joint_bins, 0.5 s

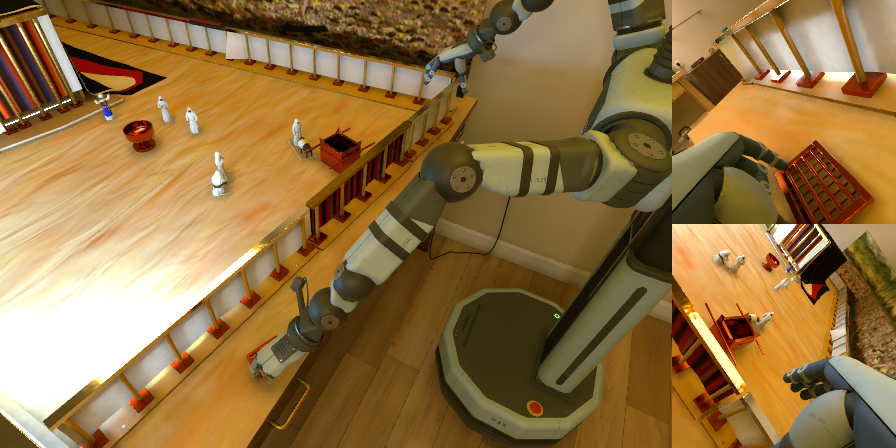R joints 154 14 48 123 48 -5 11, 459 -83 264, 0 0 -100, 100 0 0, 81, tips 13 -10 103, 18 89 104, 3 90 105, -11 90 102. L joints 102 35 -33 63 -13 3 46, 500 650 11, 24 -8 -97, -38 -93 -1, 48, tips 14 4 104, 13 -75 105, 5 -37 57, -9 -34 51. Torso joints 700. Camera 209 911 779, 35 -60 -72, -87 -50 0

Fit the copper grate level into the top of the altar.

129 129 128 130 128 129 128 255 128 128 128 128 128 128 128 128 128 128 128 128 140 126 122 138 127 128 125 104 128 136 130 127 121 130 128 128 125 128 127 126 128
